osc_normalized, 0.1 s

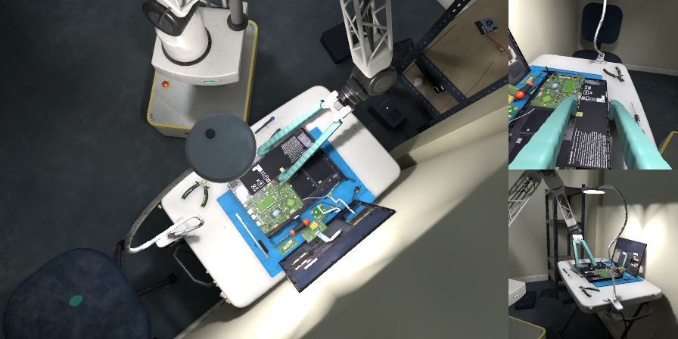R 547 413 47, 58 -59 -56, -71 -70 1, 85. Camera 760 383 1074, -17 -3 -98, -12 99 -1

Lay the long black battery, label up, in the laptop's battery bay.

[-0.013, 0.007, 0.067, 0.000, 0.000, 0.000, 0.01]
